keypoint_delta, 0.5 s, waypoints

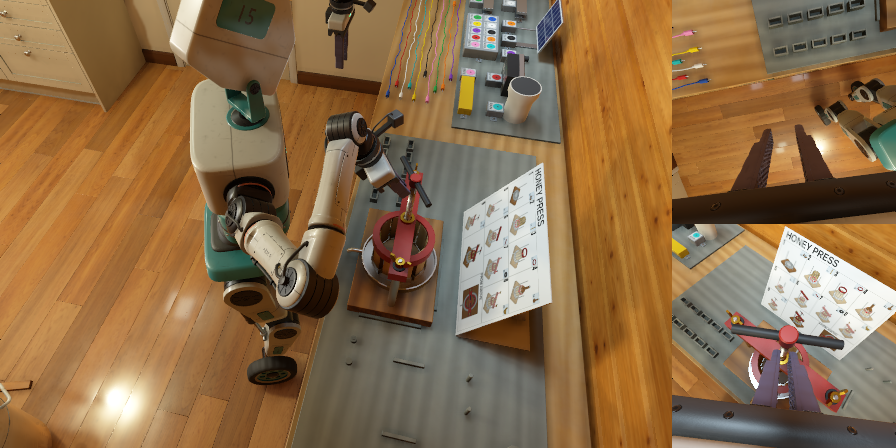R 150 805 680, 51 85 17, 30 0 -95, 12. L 17 861 1249, 0 100 1, -27 1 -96, 34. Base. Camera 1178, 0 81 59, 100 0 0

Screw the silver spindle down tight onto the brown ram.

R550464516381536449373536472 L500500500
